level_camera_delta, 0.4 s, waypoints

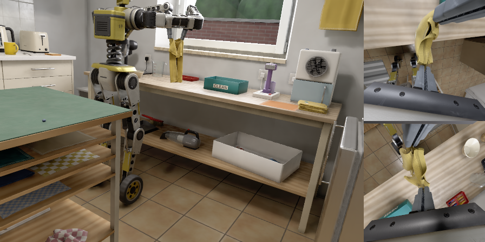R 1 -25 2129, -25 97 8, -59 -22 78, 3. L -90 -25 2061, 14 97 -20, 62 -25 -74, 3. Base. Camera 1121, 2 28 96, 100 -8 0

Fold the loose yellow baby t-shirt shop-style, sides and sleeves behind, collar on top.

R514508494496477496498 L529508478495477495497 B500500500
